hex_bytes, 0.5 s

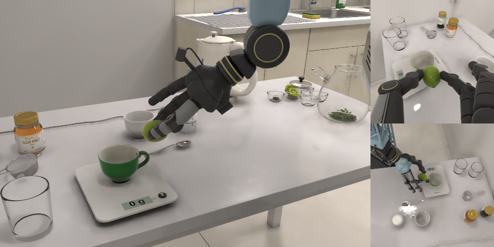R -54 317 725, -76 64 4, 5 -1 100, 37, tips 0 -32 176, 30 94 176, 0 27 178, -30 94 177. Camera 1202, 0 40 92, 100 -1 0

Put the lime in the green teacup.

9FD672AD27AC81B872DB8800800800800800800800800800800800800
